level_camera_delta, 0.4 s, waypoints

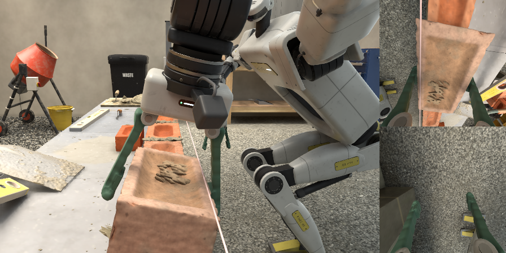R 152 482 1655, 0 100 0, 97 0 24, 124. L -33 182 388, -22 97 14, -98 -21 -7, 124. Camera 878, 0 22 98, 100 -1 0

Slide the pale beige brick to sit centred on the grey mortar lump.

R500500500 L499505501500500500500
